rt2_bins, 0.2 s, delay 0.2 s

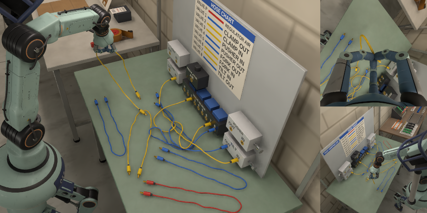R 245 442 283, -4 41 -91, 85 50 19, 1, tips 0 -7 134, 8 5 134, -8 4 133. Base. Camera 485 -798 1105, 1 72 -70, 100 -2 0

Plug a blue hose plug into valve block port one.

0 127 132 129 128 128 128 255 128 128 128 128 128 128 128 128 128 128 128 128
